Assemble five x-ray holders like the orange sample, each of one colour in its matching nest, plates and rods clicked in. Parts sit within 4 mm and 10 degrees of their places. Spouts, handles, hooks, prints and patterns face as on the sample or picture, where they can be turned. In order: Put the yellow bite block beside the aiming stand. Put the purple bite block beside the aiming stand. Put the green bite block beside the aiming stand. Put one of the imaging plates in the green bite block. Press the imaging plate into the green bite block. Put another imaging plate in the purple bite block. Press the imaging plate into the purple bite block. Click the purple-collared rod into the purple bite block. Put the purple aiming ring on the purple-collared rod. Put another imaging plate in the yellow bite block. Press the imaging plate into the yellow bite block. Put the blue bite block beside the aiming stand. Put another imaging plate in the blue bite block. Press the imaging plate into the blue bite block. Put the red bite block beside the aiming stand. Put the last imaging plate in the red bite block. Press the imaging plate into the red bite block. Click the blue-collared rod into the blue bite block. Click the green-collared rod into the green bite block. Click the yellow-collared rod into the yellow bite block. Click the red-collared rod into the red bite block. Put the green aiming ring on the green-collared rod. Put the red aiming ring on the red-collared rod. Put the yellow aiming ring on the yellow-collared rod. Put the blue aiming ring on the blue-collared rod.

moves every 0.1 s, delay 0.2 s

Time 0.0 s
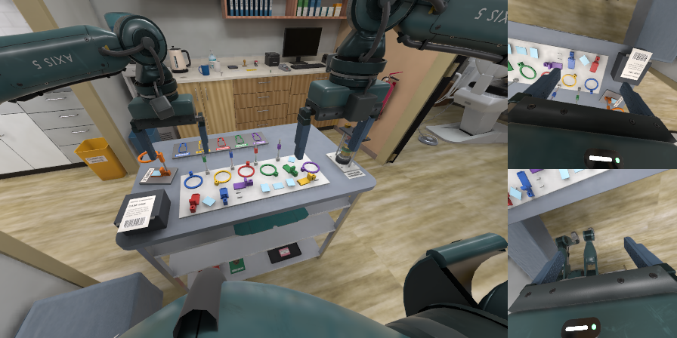C541 R537551320501600500598500522110e606507295 L455559334501600500403501478110e401515283 E487541

hold
E509500
E532501
E565503
E598505
E624506
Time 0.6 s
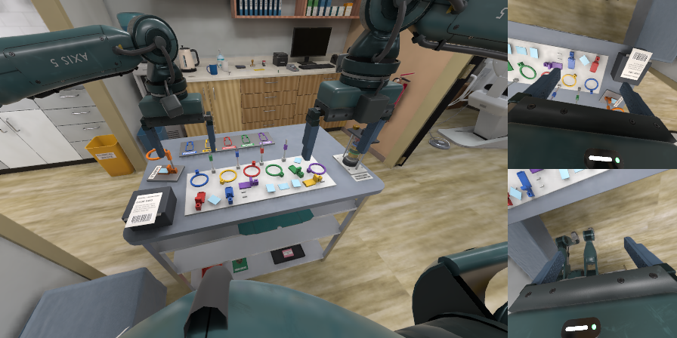C541 R543550317500600500599500515110e610507288 L463559336501600500401501485110e405515290 E491541

E639506
E641506
E628506
E603505
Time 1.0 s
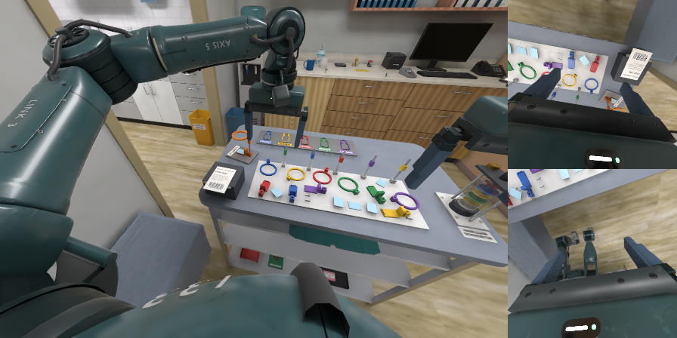C542 R581550285500600499593500464110e625506225 L520558341501600500406501535110e447515329 E521543

E567503
hold
hold
hold
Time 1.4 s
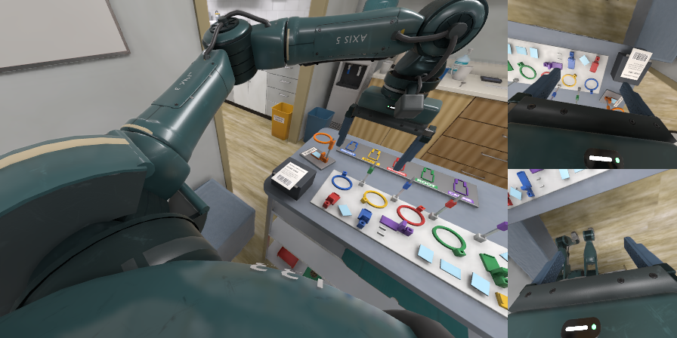C544 R596550247500600499571500429110e612506175 L564558323501600500429501571110e492514342 E545544

hold
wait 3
R500497500 L500497500
R500491500e500491500 L500491500e500491500
R500483500e500482500 L500483500e500482500
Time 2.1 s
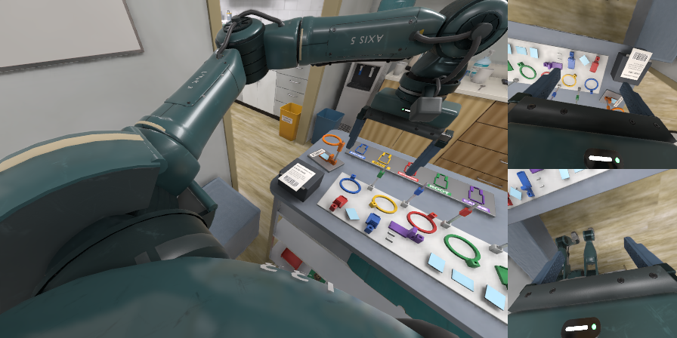C544 R596550244500600499569500427110e610506172 L567558321501600499431501573110e496514342 E546544

R500476500e500477500 L500476500e500477500
R500474500e500477500 L500474500e500477499
R500475500e500478500 L500475500e500477499
R500478500e500479500 L500478500e500479500
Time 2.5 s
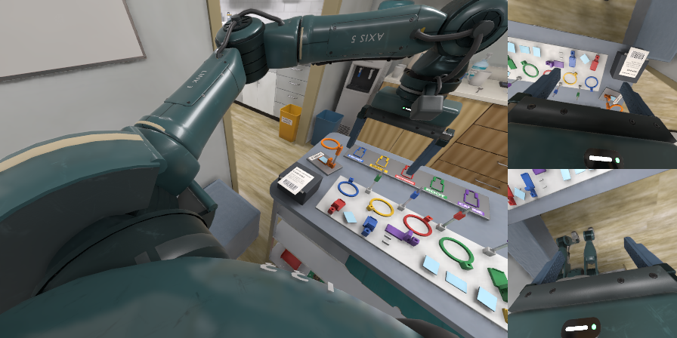C544 R597548244500600499569500427110e610504172 L567557321501600499431501573110e496513342 E546544

R500480500e500479500 L500480500e500480500
R500480500e500479500 L500480500e500479500
R500481500e500480500 L500481500e500479500
R500483500e501481500 L500483500e500481501
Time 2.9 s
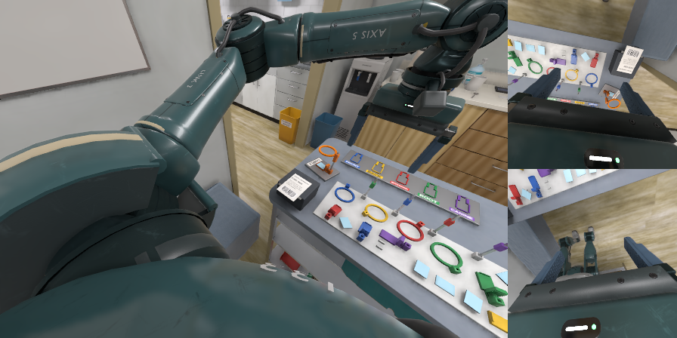C544 R596548244500600499569500427110e610505172 L567556321501600499431501573110e496514342 E546544

R500489500e501485499 L500489500e500486501
hold
hold
hold
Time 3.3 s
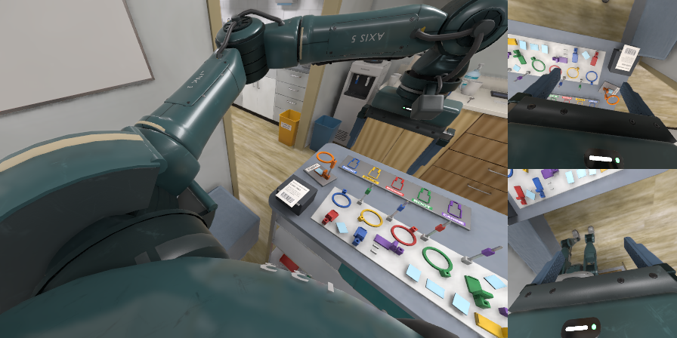C544 R596549244500600499569500427110e610506172 L567558321501600499431501573110e496514342 E546544

hold
hold
B500500498
B502500493
B505499485
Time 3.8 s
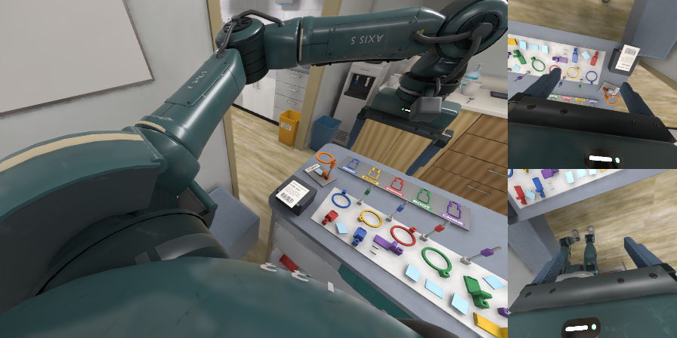C544 R596550244500600499569500427110e610506172 L567558321501600499431501573110e496514342 E546544

B508498476
B511497467
B514497458
B516496451
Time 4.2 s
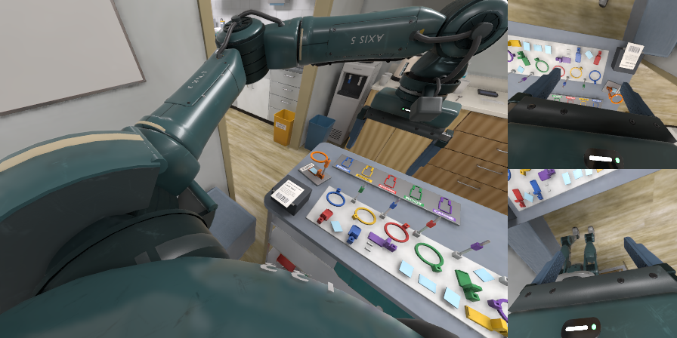C544 R596549244500600499569500427110e611506171 L567558321501600499431501573110e496514342 E546544

B518496444
B520495439
B522494432
B523494427
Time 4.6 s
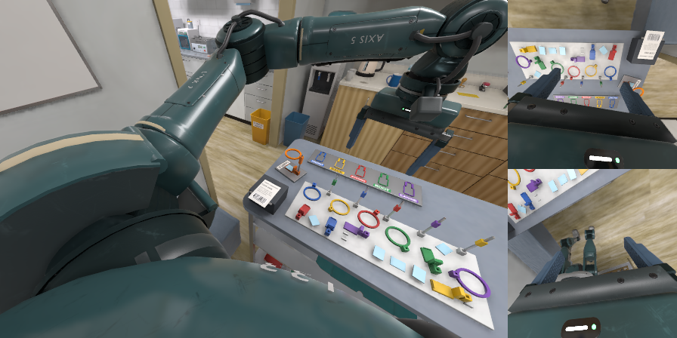C544 R596549244500600499569500427110e610506171 L567558321501600499431501573110e496514342 E546544

B524494423
B525493420
B526493419
B526493418
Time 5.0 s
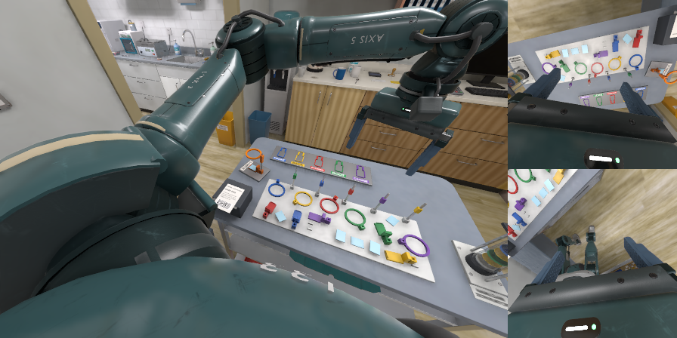C544 R596549244500600499569500427110e610506171 L567558321501600499431501573110e496514342 E546544

B526493417
B527492417
B526493418
B525493422
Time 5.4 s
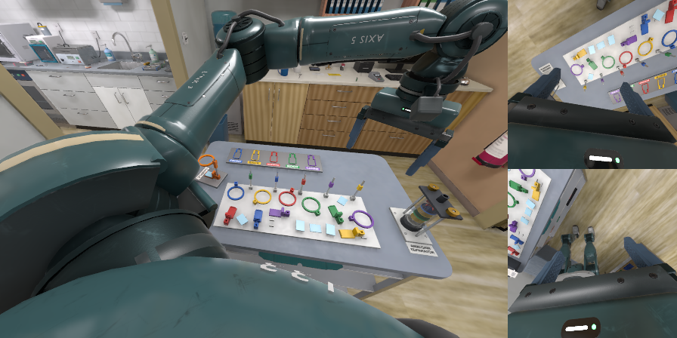C544 R596549244500600499569500427110e610506171 L567558321501600499431501573110e496514342 E546544

B524494425
B523494430
B521495434
B519495439
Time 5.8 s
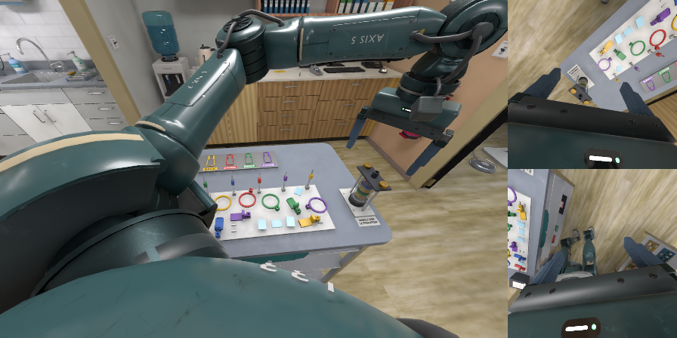C544 R596549244500600499569500427110e610506171 L567558321501600499431501573110e496514342 E546544

B517496445
B515496454
B512497462
B510498470
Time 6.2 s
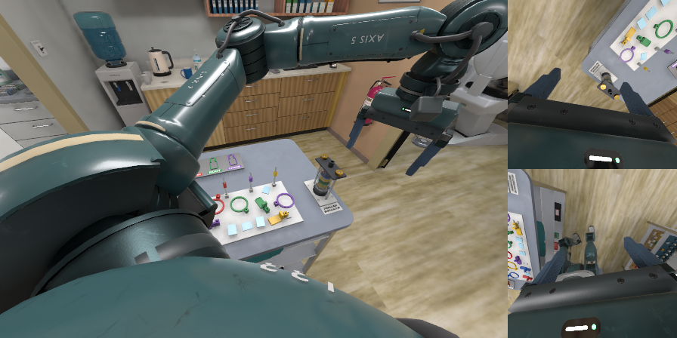C544 R596550244500600499569500427110e610506171 L567558321500600499431501573110e496514342 E546544

B507499477
B504499486
hold
hold
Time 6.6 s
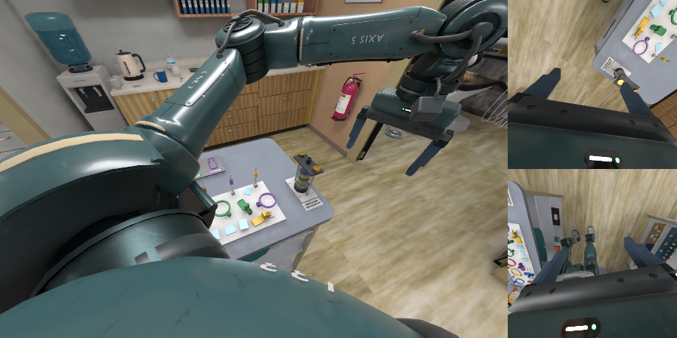C544 R596550244500600499569500427110e610506172 L567558321500600499431501573110e496514342 E546544

hold
hold
hold
L499501500500500500460
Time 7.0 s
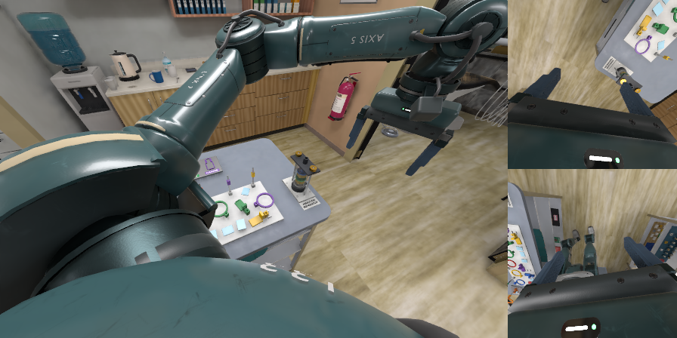C544 R596549244500600499569500427110e610506172 L567558321501600499431501573110e496514342 E546544

L491507502500497500460
L481514504500493500460
L473520507500482500460
L468523507500472500460
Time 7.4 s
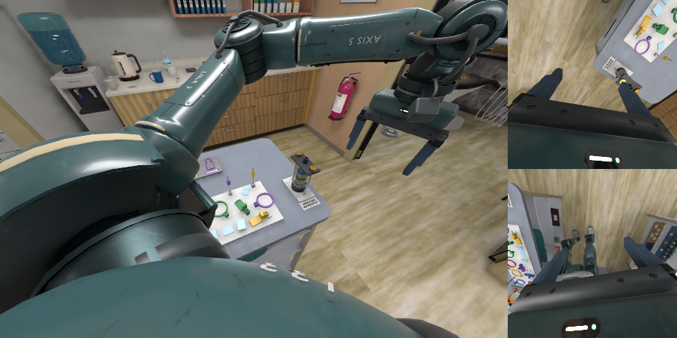C544 R596549244500600499569500427110e610506172 L565559321501600500430501572099e494515343 E546544

L468523507500466500460
L469522507500465500463
L470522507500464500500
L469523507500464501500e470506506
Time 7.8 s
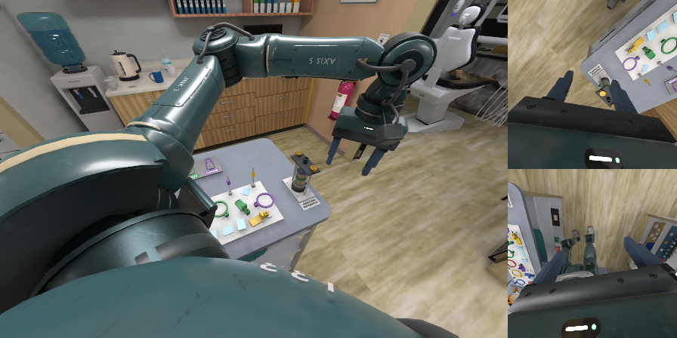C544 R596549244500600499569500427110e610506172 L553568324501600500409501542063e482518348 E546544

L470522507500464501500e471505504
L470521507500464500500e470507503
L470522507500464500500e470510502
L471523506500465500500e471511501
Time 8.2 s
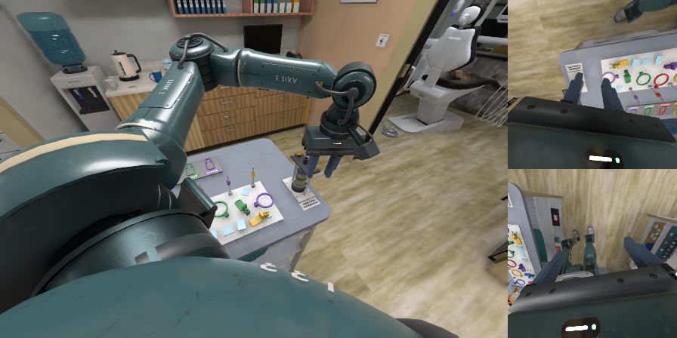C544 R596550244500600499569500427110e610506172 L540578327500600500400500490035e469522351 E546544

L471525506500464500500e470513500
L473526506500464500500e472513499
L475528506500464500500e475513498
L477529505500464501500e477512498
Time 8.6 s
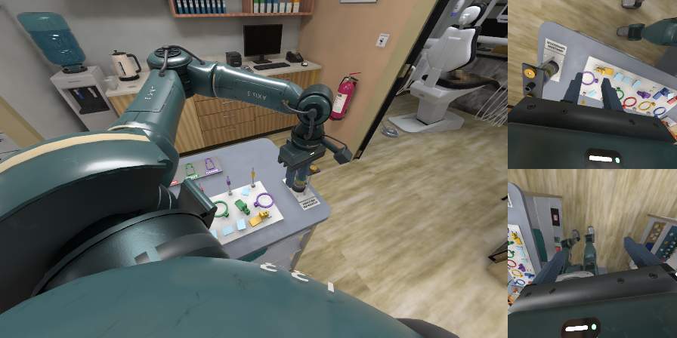C544 R596549244500600499569500427110e610506172 L527588330501600501419501441035e456526351 E546544

L479530504500464500500e480513497
L480532504500464500500e484513496
L483534504500464500500e488512497
L485534503500464500500
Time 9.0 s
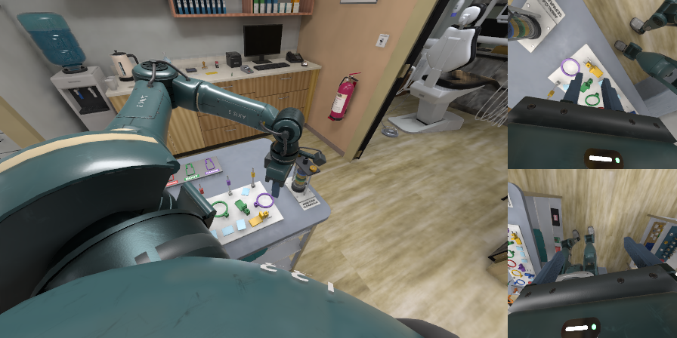C544 R596550244500600499569500427110e610506172 L517601333500600500461500408035e446532350 E546544

L488535502500464500500
L490537502500465500500
L493539502500467500500
L494541501500472500500
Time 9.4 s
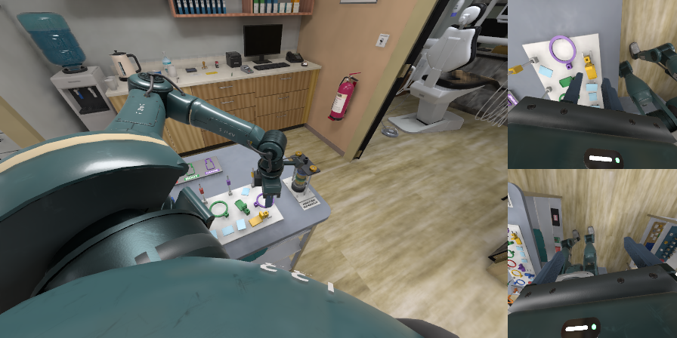C544 R596549244500600499569500427110e610506172 L511616334500600500513500401035e441537349 E546544

L497534500500483500500
L499524500500493500500
L500512500
hold
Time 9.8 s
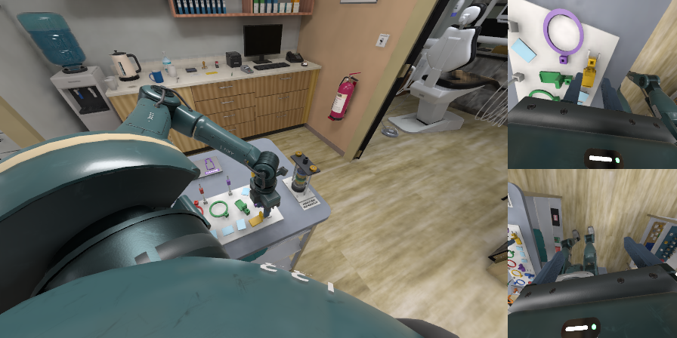C544 R596549244500600499569500427110e610506172 L508632335500600500550500413035e443544350 E546544

hold
hold
L499504502501500500500e502498501
L498509503501500499500
